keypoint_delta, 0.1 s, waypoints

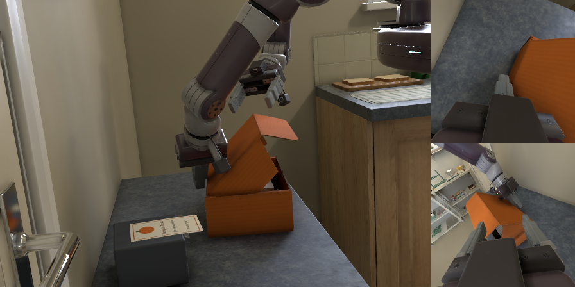R 64 189 1184, -37 41 -83, -88 13 46, 80. L -63 322 1055, -14 84 53, 97 0 25, 0. Base. Camera 398, -2 23 97, 100 9 0

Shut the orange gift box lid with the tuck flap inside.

R468480455561532522543526479 L501502499503499503494499500 B500500500
